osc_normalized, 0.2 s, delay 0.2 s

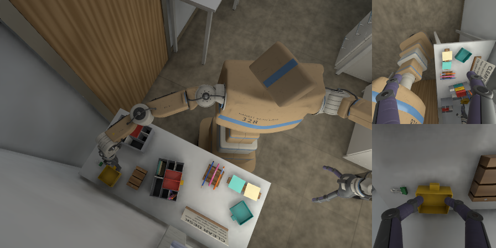R 317 -765 74, 27 -15 -95, 49 87 0, 41, tips 0 -29 146, 0 29 147. L 370 211 384, -9 -27 -96, 90 -43 3, 126, tips 0 75 146, 0 -74 147. Base. Camera 440 -344 1316, -30 -2 -95, -6 100 0

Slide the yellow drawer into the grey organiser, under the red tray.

[0.003, -0.006, -0.159, 0.000, 0.000, 0.000, 0.34, 0.000, 0.000, 0.000, 0.000, 0.000, 0.000, 0.002, 0.000, -0.001, 0.000, 0.000, 0.000, -1.00, 0.000, 0.000, 0.000, 0.000, 0.000, 0.000, 0.000, 0.000, 0.000]
